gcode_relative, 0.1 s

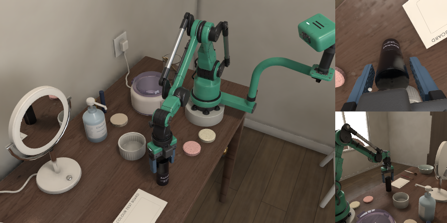R 349 18 82, 0 0 -100, 91 -42 0, 52. Camera 898 338 831, -66 -37 -65, -49 87 0

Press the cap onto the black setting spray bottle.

G91 G1 X0.0 Y0.0 Z0.3 A0.0 B0.0 C0.0 S54.5
